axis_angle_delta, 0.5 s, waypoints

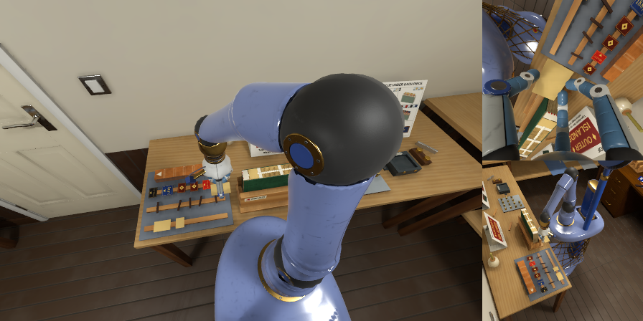R 344 154 1023, 0 0 -100, 100 -1 0, 35, tips 0 -48 147, 12 7 146, -12 7 146. Base. Head -10 54. Camera 12 138 1597, 58 -10 -81, -18 -98 0

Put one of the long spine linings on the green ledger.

position: 3.7 -14.1 2.0; rotation: -0.87 0.43 -0.25 0.3; gripper: 3.2; thumb: 0.0 0.3 0.1; index: 0.0 -0.1 0.0; middle: 0.0 -0.2 0.0
base: 0.0 0.0 0.0
